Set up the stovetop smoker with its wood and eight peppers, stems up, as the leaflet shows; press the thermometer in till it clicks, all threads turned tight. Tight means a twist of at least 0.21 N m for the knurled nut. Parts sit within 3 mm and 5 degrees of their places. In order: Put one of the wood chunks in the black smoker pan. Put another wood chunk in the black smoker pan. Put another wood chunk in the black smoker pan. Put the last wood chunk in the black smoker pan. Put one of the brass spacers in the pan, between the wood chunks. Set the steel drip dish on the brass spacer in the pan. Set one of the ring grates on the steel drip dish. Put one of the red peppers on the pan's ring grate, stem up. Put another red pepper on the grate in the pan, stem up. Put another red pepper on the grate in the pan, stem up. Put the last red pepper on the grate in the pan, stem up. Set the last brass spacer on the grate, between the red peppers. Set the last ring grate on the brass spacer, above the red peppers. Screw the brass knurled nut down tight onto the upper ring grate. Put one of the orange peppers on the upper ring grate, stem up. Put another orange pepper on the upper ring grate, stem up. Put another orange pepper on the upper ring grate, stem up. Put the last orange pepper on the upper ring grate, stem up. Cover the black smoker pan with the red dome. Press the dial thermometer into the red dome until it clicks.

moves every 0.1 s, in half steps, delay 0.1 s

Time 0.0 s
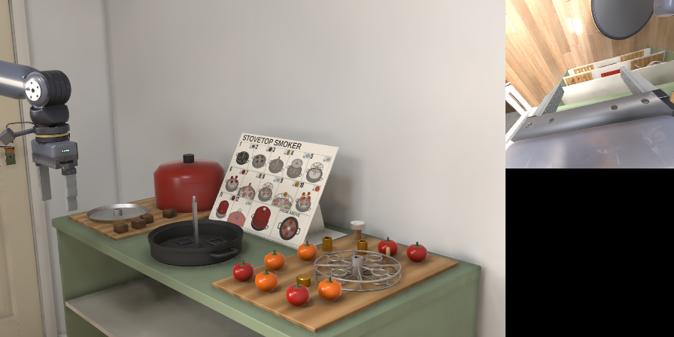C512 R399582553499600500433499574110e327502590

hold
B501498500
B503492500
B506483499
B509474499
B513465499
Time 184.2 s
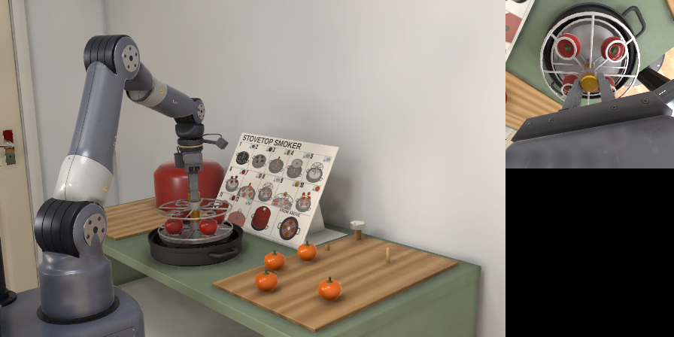C512 R458606651500600500519500402031e426510582

R500498498500548500500
R500498498500578502500
R500498498502600502500
R500498500502612500500
R502498500500612500500
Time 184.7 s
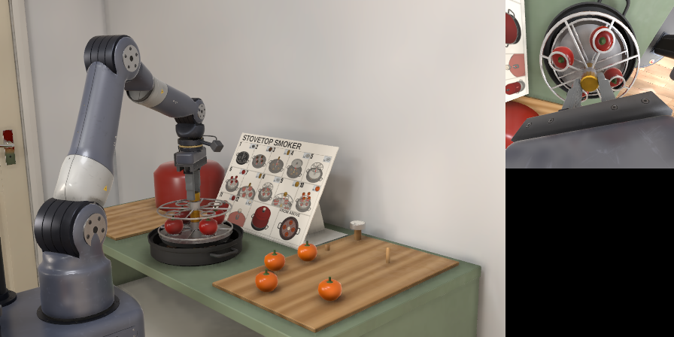C512 R458606651500600500446500416031e426510582

R502498500502612500500
R502498498502612500500
R502498498502616502500
R502498498502614500500
R502498498500616500500
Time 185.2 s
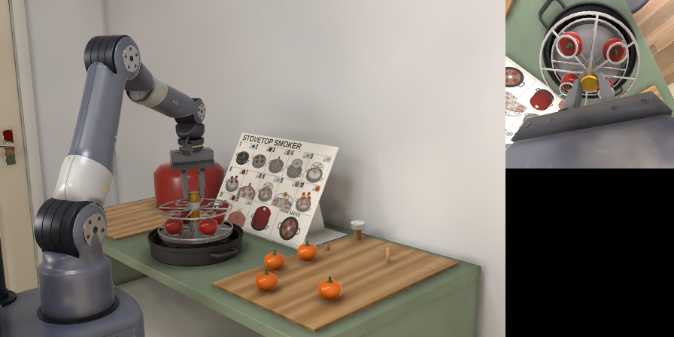C512 R458606651500600500400500494031e426510582

R502498498500614502500
R502498498502612500500
R502498498502612500500
R502498496502614500500
R502498496502616502500
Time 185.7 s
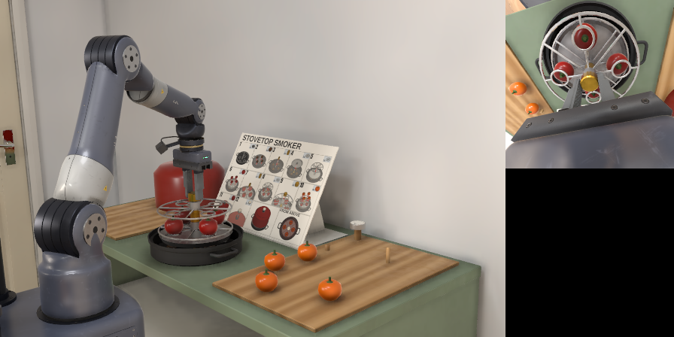C512 R458606651500600499456501590031e426510582

R502498496502614502500
R502498496502614500500
R502498496502614500500
R502498496502612500500
R500498496502614500500
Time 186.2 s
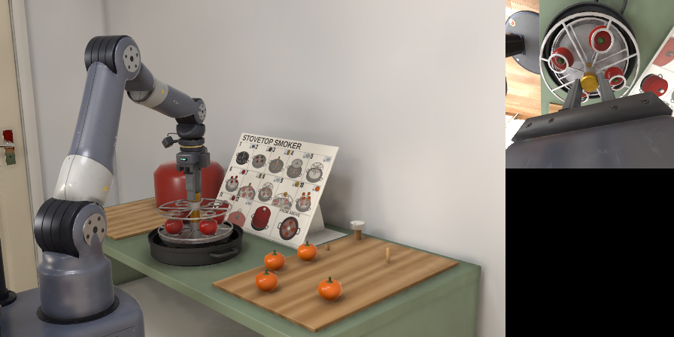C512 R458606650499600500557501582031e426510582

R500498496502614500500
R500498496500614500500
R500498496500610500500
R500498496500590500500
R500498496500566500500
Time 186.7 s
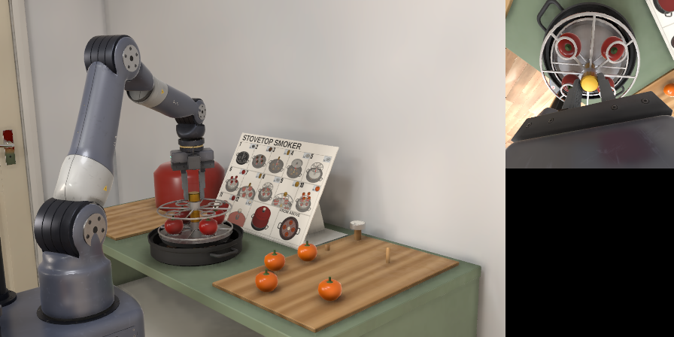C512 R458606650500600500600500497031e426510582

R500498496500534500500
R500498496500512500500
hold
hold
R502500498500476500510
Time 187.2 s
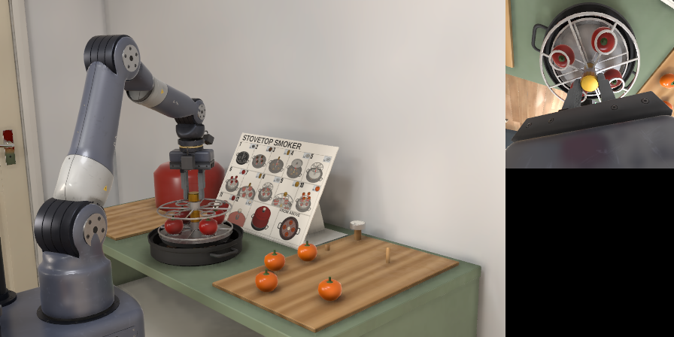C512 R458606650500600500598500481031e426510582

R502500498500446500509
R502500498500416500500
R500498498500394498500
R498498498500384498500
R498498498500382500500
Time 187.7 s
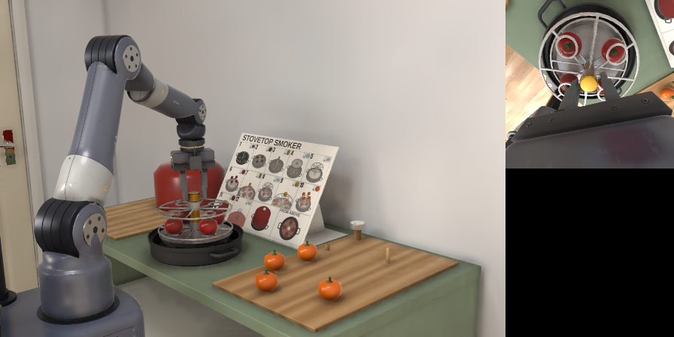C512 R458607650500600500582500558040e426510582

R500498498498382500500
R500498498498384498500
R500500498500382500500
R500500498500382500500
R500498498500382500500
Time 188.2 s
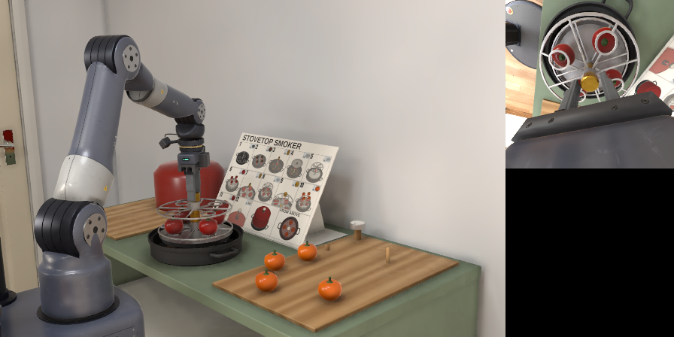C512 R458607650500600500496500600040e426510582

R500498498500380500500
R500498498500382498500
R500498498500382498500
R500498498498382500500
R500500498498380500500
